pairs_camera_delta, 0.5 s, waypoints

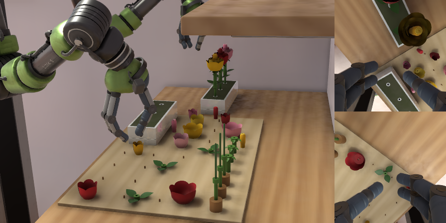R -76 40 984, 4 95 32, -89 18 -42, 20, tips 0 -19 146, 12 18 147, -12 18 147. L 85 -225 1604, 4 95 32, 60 23 -76, 37, tips 0 28 146, 12 -26 147, -12 -26 147. Base. Camera 546, -4 -95 -32

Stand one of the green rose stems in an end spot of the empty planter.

R: position x=+138 y=+1 z=-8 rotation rx=-0.5 ry=-21.3 rz=-7.3 grip=+1 thumb thumb_x=+0 thumb_y=+0 thumb_z=+0 index index_x=+0 index_y=-1 index_z=-1 middle middle_x=+0 middle_y=-1 middle_z=-1 | L: position x=+51 y=-26 z=+49 rotation rx=+0.0 ry=-6.3 rz=-2.1 grip=+7 thumb thumb_x=+0 thumb_y=+3 thumb_z=+0 index index_x=+0 index_y=-3 index_z=+0 middle middle_x=+0 middle_y=-3 middle_z=+0 | base forward=+0 left=+0 turn_left=+0.0
